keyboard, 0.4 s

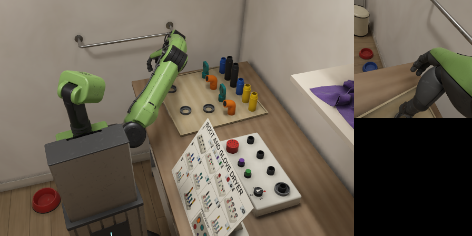R -116 1042 1523, -1 100 -8, -85 4 53, 73, tips 15 3 124, 24 91 125, 6 91 126, -10 40 66. Base. Camera 1187, -1 67 75, 100 2 0

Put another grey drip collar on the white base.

> f29
